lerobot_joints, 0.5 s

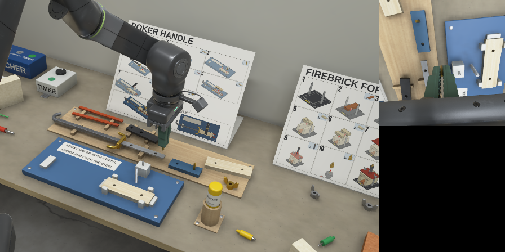R joints 56 45 79 0 55 69, 308 -484 118, 0 0 -100, -82 57 0, 4. Torso joints 472. Base. Camera -494 -298 772, 77 -24 -59, -23 -97 10
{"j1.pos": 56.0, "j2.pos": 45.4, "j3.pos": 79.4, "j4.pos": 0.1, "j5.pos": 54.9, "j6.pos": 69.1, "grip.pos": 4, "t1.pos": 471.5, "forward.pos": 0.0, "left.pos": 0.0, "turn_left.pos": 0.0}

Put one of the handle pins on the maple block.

{"j1.pos": 52.9, "j2.pos": 36.2, "j3.pos": 100.1, "j4.pos": 0.2, "j5.pos": 43.8, "j6.pos": 72.0, "grip.pos": 0, "t1.pos": 471.4, "forward.pos": 0.1, "left.pos": 0.1, "turn_left.pos": 0.0}
